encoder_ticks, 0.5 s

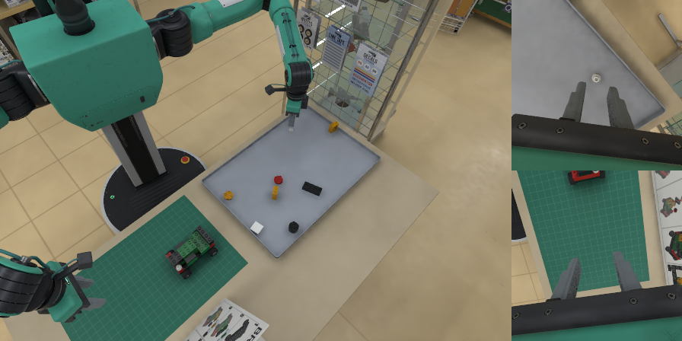R joints 110 47 -109 88 -63 78 118, 643 -261 214, -3 25 -97, 99 14 1, 46. L joints 86 97 -97 121 84 -80 -111, 385 515 67, 0 0 -100, -70 71 0, 30. Torso joints 563. Base. Camera 977 -63 963, -45 32 -84, 56 83 1
3302,2579,802,3045,1328,2940,3391,46,3021,3148,945,3427,3008,1141,789,30,563,0,0,2048

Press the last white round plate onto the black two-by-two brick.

3302,2578,802,3045,1328,2940,3391,46,2988,3136,921,3418,2981,1191,799,30,563,0,0,2048
